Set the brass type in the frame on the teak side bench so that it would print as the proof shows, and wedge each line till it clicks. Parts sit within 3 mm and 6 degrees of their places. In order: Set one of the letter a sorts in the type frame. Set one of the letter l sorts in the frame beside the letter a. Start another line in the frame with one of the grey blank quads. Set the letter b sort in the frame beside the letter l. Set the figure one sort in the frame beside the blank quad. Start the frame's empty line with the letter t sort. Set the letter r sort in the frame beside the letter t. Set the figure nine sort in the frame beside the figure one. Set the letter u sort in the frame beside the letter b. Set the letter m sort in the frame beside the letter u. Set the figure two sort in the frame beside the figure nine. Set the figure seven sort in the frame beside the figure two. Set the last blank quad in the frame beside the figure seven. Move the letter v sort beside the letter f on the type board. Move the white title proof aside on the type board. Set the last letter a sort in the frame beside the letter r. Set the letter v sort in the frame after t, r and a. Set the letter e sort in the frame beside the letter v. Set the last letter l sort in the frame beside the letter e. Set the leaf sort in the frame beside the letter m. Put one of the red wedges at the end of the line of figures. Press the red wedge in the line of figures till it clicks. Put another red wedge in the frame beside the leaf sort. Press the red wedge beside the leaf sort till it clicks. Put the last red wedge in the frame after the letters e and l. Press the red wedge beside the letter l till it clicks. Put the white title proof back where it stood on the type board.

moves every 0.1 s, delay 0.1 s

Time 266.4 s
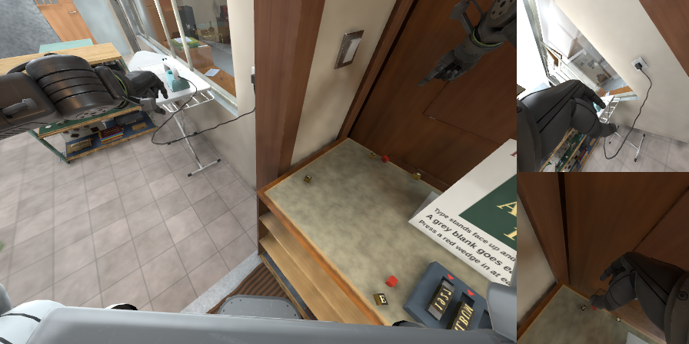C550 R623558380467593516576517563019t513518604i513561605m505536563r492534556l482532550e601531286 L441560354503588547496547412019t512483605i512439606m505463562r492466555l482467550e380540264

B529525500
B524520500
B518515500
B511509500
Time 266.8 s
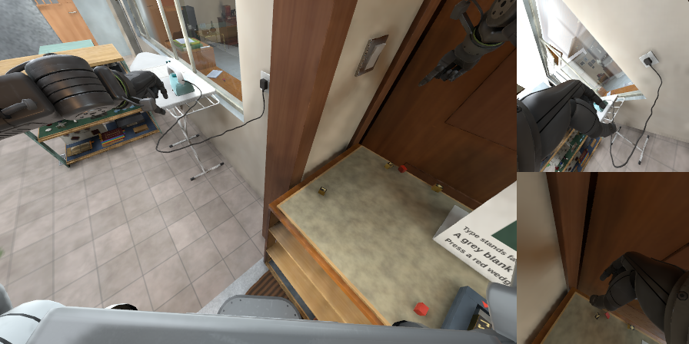C550 R623558380467593516576516563019t513518604i513561605m505536563r492534556l482532550e602531286 L441560354503588547496547412019t512483605i512439606m505463562r492466555l482467550e380540264

hold
hold
hold
R502511495499502498500 B500500500
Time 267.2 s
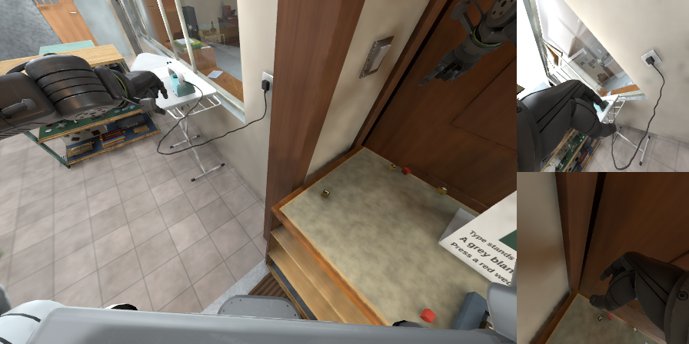C550 R623558380467593516576517563019t513518604i513561605m505536563r492534556l482532550e601531287 L441560354503588547496547412019t512483605i512439606m505463562r492466555l482467550e379540265

R503524494498504496500
R505538491496506495500
R508548487496507494500
R510555483496508494500
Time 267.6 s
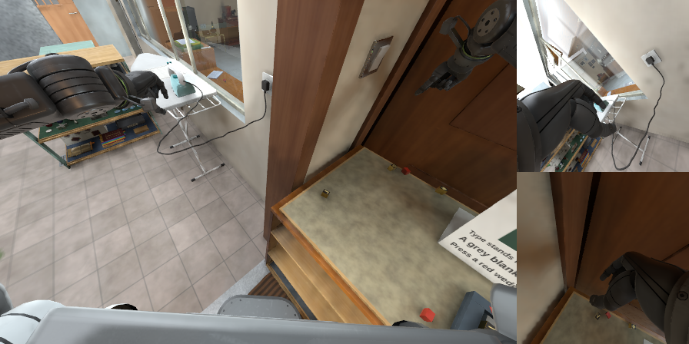C550 R625568378472595514580515558019t513518604i513561605m505536563r492534556l482532550e606534283 L441560354503588547496547412019t512483605i512439606m505463562r492466555l482467550e379540264

R511559480496508494500e518514487
R511561479495508494500e515517490
R510561479494508493500e512520493
R510560479494508492500e510522495
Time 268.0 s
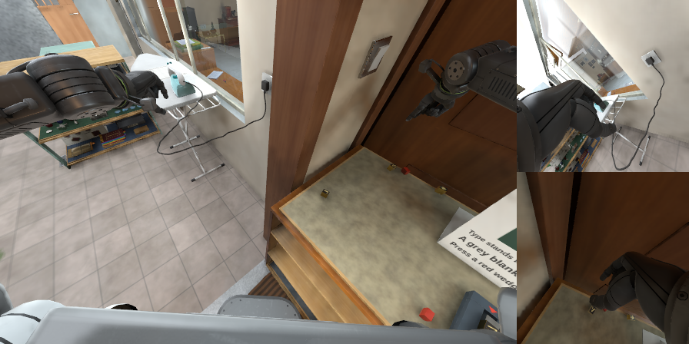C550 R629587372480597512586511550019t513518604i513561605m505536563r492534556l482532550e612539279 L441560354503588547496547412019t512483605i512439606m505463562r492466555l482467550e379540265

R510560479494507492500e508523496
R511559479494507491500e505524500
R510558481494507491500
R509552485495507492500
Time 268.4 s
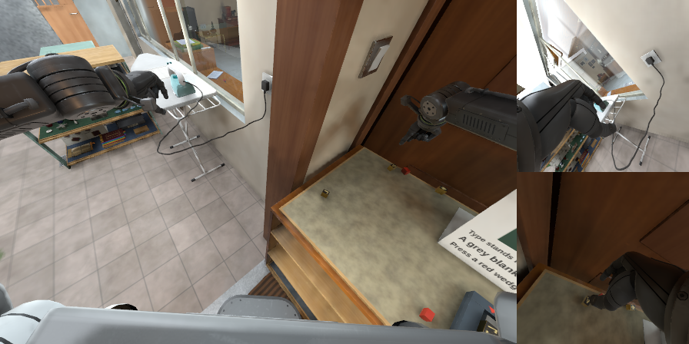C550 R633607366491599506591506542019t513518604i513561605m505536563r492534556l482532550e614546278 L441560354503588547496547412019t512483605i512439606m505463562r492466555l482467550e379540265

R507546489495506493500
R505537493496505494500
R503530495496504495500e492519512
R501519497e494515509
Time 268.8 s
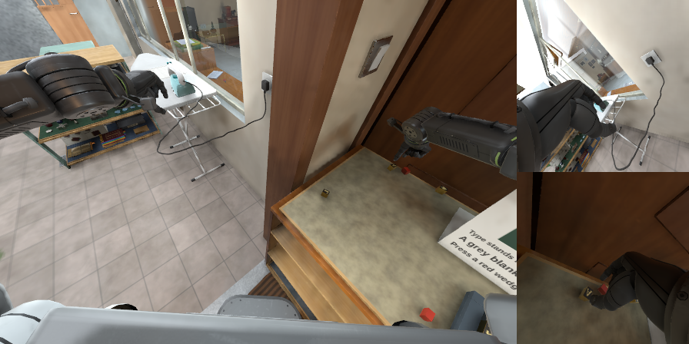C550 R635620363498600501593501536019t513518604i513561605m505536563r492534556l482532550e612552281 L441560354503588547496547412019t512483605i512439606m505463562r492466555l482467550e379540265

hold
R500503499500500499500
R500500499
hold
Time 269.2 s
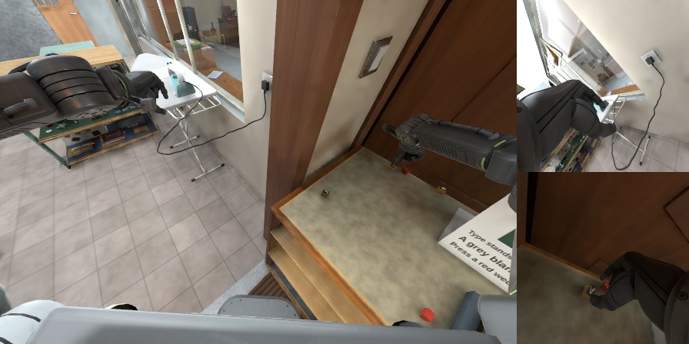C550 R635623363500600500594500535019t513518604i513561605m505536563r492534556l482532550e612554281 L441560354503588547496547412019t512483605i512439606m505463562r492466555l482467550e379540265

hold
R499508499
R499516499500499500500
R499519499
R499516499
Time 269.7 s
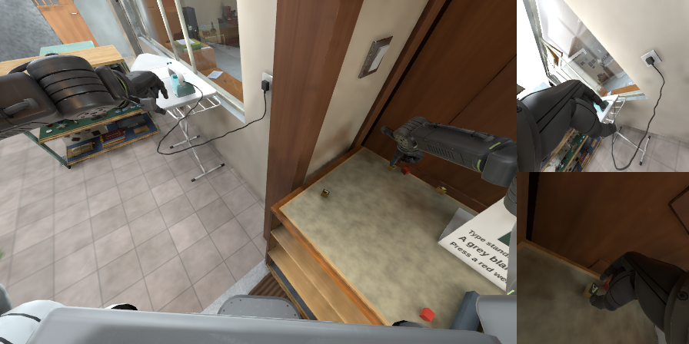C550 R635627363500600500593500536019t513518604i513561605m505536563r492534556l482532550e611556282 L441560354503588547496547412019t512483605i512439606m505463562r492466555l482467550e379540265

R500510499
R500505499
hold
Rt500501500i500498500
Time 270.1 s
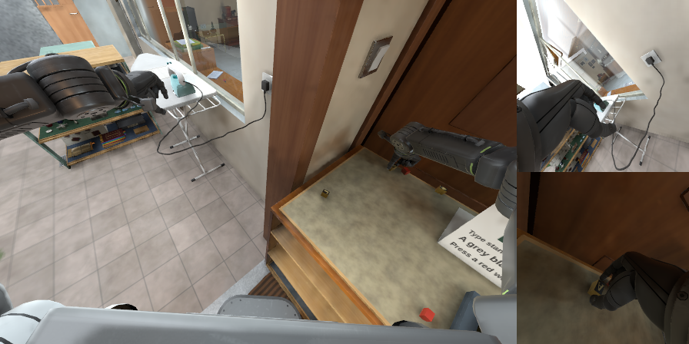C550 R635630363500600500593500536019t513518604i513561605m505536563r492534556l482532550e611558283 L441560354503588547496547412019t512483605i512439606m505463562r492466555l482467550e379540265

Rt500504500i500497500m500500499r500500499
Rt500501500i500499500r500500499
Rt500504499i500497499
Rt500502500i500498500r500500501
Rt500504500i500497500m500500501r500500501
hold
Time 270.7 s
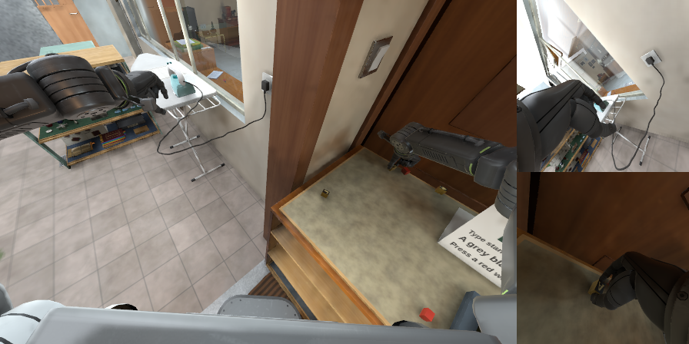C550 R635630363500600500593500536012t513522604i513557605m505536562r492534556l482532550e611558283 L441560354503588547496547412019t512483605i512439606m505463562r492466555l482467550e379540265

Rt500504500i500497500
Rt500499500i500497500
Ri500496500
Rt500504499i500498499
Rt501510498i501493498m500500498r500500498l500501498
Rt501516496i502488496m500500497l501500498
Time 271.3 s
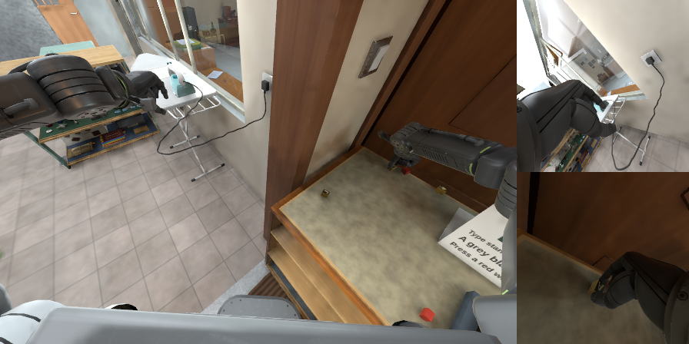C550 R635630363500600500593500536010t513523604i513555605m505536562r492534555l482533550e611558283 L441560354503588547496547412019t512483605i512439606m505463562r492466555l482467550e379540265

Ri502487496r500500497l501500498
R500498499i502486496m500500497l501500498
R500493499m500500497r500500498
R500487499r500500498l500500498
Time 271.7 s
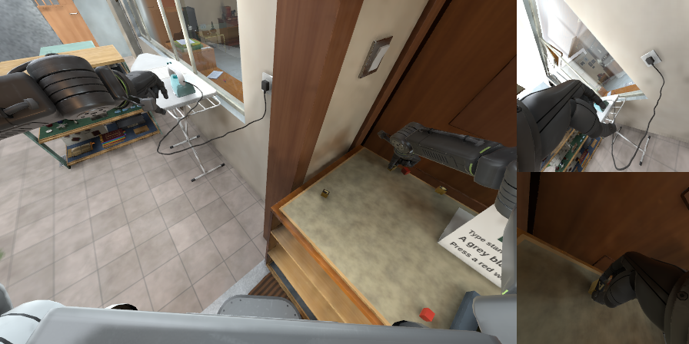C550 R635630363500600500593500536008t513525604i514554605m505537558r492533553l483533547e611558283 L441560354503588547496547412019t512483605i512439606m505463562r492466555l482467550e379540265

R499478498m500500497r500500498l500500498
R498472498500498500500
R489471496500492500500m500500497r500500498l500501498
R479474493500484499500
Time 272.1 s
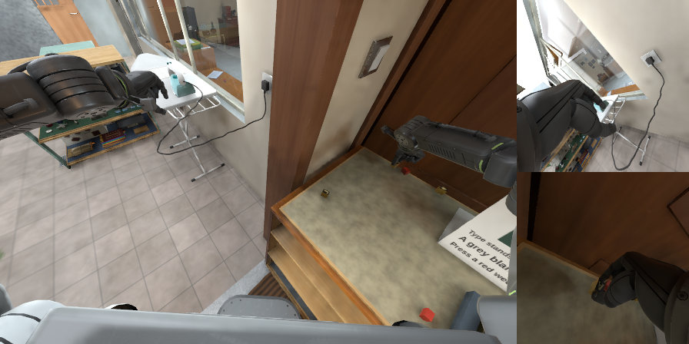C550 R634622362500600500592500538008t513525604i514554605m505537555r492533550l482533545e613554280 L441560354503588547496547412019t512483605i512439606m505463562r492466555l482467550e379540265

R466477488499479499500e515483479
R457479485499476499500t502514496m500501499r500501498l500501499e515485478
R450482483499475500500e513488480
R446484483499475500500e511490481
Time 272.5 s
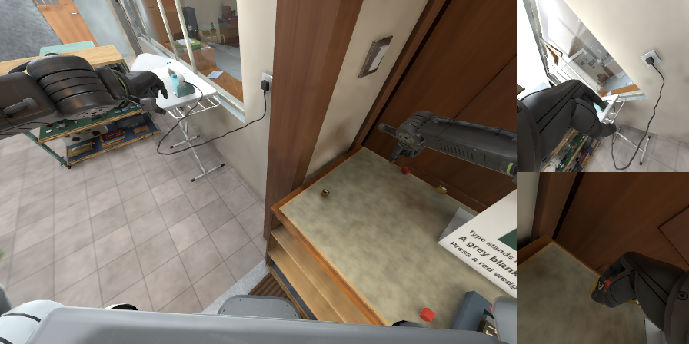C550 R622615359501600500580499559009t513525604i514554605m505537553r492534548l482534544e618549273 L441560354503588547496547412019t512483605i512439606m505463562r492466555l482467550e379540265

R444485483498474500500e508493486
R444486483498474500500e505492490
R444487484498474500500m500500499r499501499l500501499
R445488484498475500500
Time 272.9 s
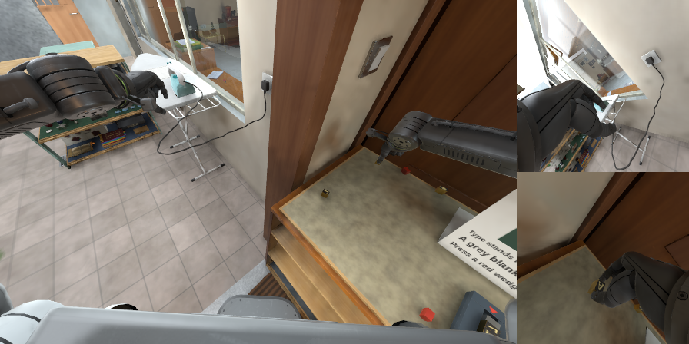C550 R605611354503600499560499580009t513525604i514554605m505537553r492534548l482535543e620547268 L441560354503588547496547412019t512483605i512439606m505463562r492466555l482467550e379540265

R445489486498475500500
R446490487498475500500
R447491488498475500500
R452493489498476501500e496493505
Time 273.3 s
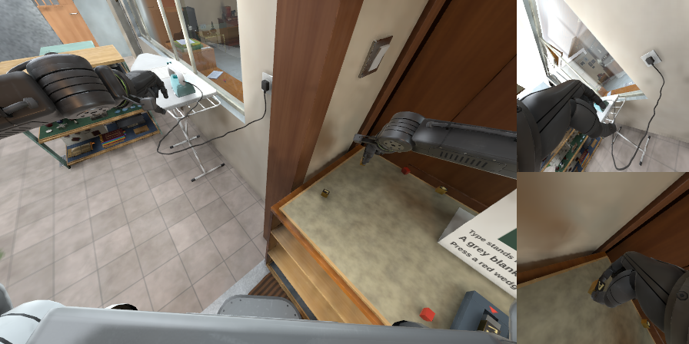C550 R588608350504600498536501593009t513525604i514554605m505537552r491535547l482536543e620545268 L441560354503588547496547412019t512483605i512439606m505463562r492466555l482467550e379540265

R465495492499483501500
hold
hold
hold
